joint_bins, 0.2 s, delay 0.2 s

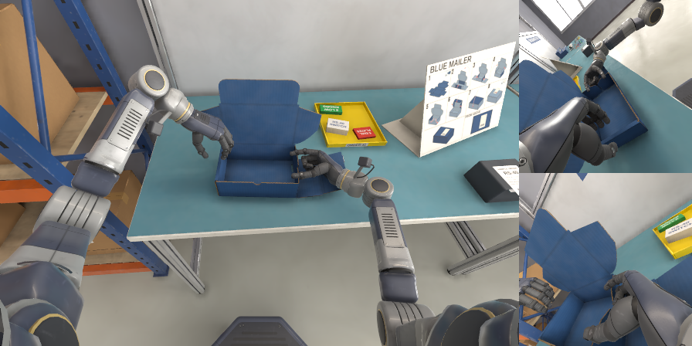R joints 40 21 -35 71 92 -58 -3, 561 -107 973, 3 98 -20, 100 -3 0, 52, tips 24 0 125, 20 91 127, 7 43 73, -10 40 65, -22 39 58. L joints 27 63 -49 63 80 -94 -65, 554 131 1026, 0 0 -100, 0 100 0, 36, tips 15 -22 125, 21 -72 126, 4 -72 125, -13 -73 121, -27 -74 109. Torso joints 654. Base. Head 0 52. Camera 106 1 1509, 62 0 -79, 0 -100 0

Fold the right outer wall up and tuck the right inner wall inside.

130 128 128 133 125 126 133 148 128 128 128 128 128 128 128 128 128 128 128 128 128 128 128 124 127 128 128 127 130 133 95 128 128 128 128 128 128 128 128 128 128 128 128 128 128 128 128 128 128 128 128 128
